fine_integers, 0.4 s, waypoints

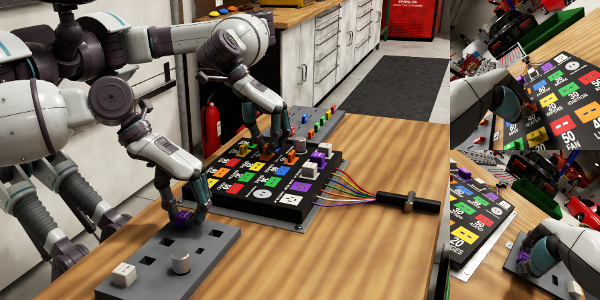R 760 -277 45, 3 0 -100, 99 11 3, 23, tips 21 37 153, 34 80 155, 9 80 154. L 762 53 66, 6 1 -100, -99 -13 -6, 4, tips 21 -47 153, 34 -70 155, 8 -71 154. Base. Camera 1289 -915 525, -51 76 -39, 84 54 -4
75980,-27727,4478,20839,23226,293,2271,2145,3671,15312,3394,7989,15455,938,7975,15433,76151,5283,6617,-23305,20385,-621,368,2131,-4677,15292,3374,-7035,15461,845,-7136,15401,0,0,0

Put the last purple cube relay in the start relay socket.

76005,-27742,4297,20842,23230,262,801,2309,5323,14882,3292,7308,15286,887,7174,15138,76221,5376,6214,-23314,20395,-566,596,2131,-4577,15292,3370,-7142,15465,894,-7266,15434,-2,11,-2
